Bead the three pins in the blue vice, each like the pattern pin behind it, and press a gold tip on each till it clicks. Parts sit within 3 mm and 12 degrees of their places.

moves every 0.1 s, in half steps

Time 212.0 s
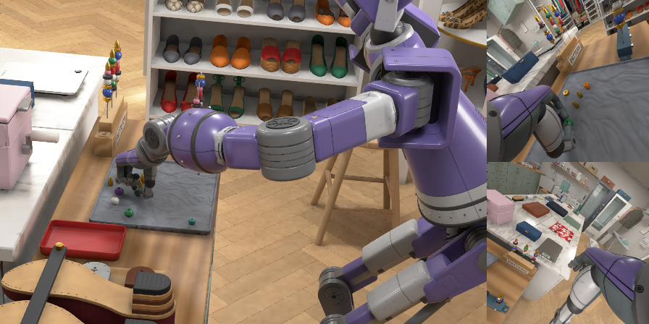C528 R493624737500600500400500507096t515488623i521606624m504606625r487607622e564628761 L465724617498600502566503425005t518469607i518440608m507457570r490460562e533658549

L508448523m500500497
L516440544m500500497r500500497e492466508
L524440566e484464518
L530446581500498500500m500500497r500499498e479468527
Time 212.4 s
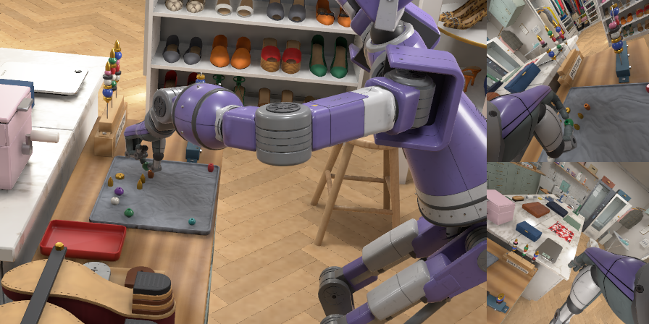C528 R493624737500600500400500507096t515488623i521606624m504606625r487607622e564627761 L469712628498600502566503425005t518469607i518440608m507457567r490460559e532652551

L531450585e476472533
L531452585e475474537
L531452588m500499499r500499499e472474545
L533454589501500499500e472470551
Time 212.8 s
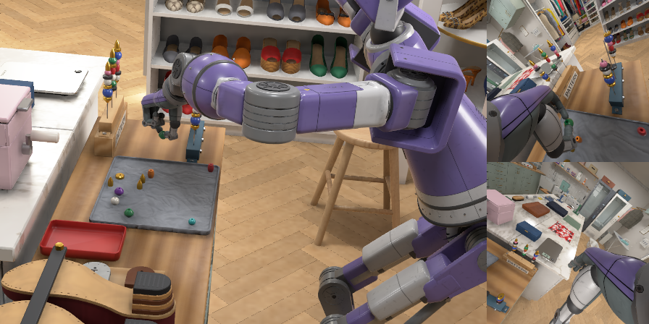C528 R493624737500600500400500507096t515488623i521606624m504606625r487607622e564628761 L476702646498600502566503425006t518469607i518440608m507456564r490458558e526646559

L531452585501498499500
L533452586
L531454585
L531454585
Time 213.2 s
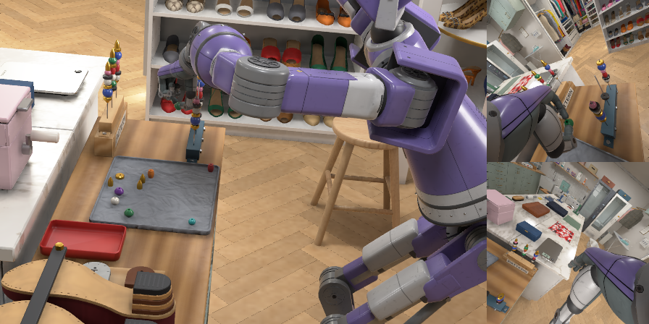C528 R493624737500600500400500507096t515488623i521606624m504606625r487607622e564627762 L482692665498600502567503426006t518469607i518440608m507456564r490458557e521640571

L531452585e483464571
L533454586501498501500
L533454586
L527470575
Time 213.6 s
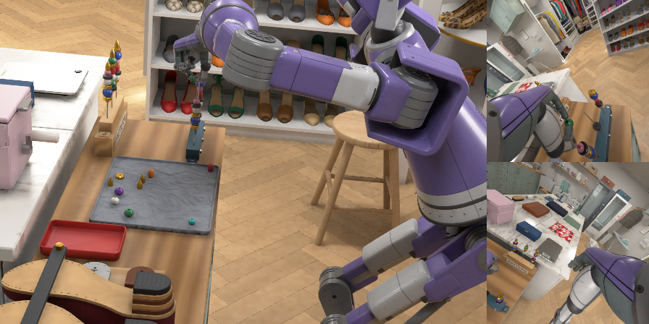C528 R493624737500600500400500507096t515488623i521606624m504606625r487607622e564627762 L489682683498600502568503426006t518469607i518440608m507456564r490458557e518634587

L521492561
L514508540
L507518518e499500518
L500516503
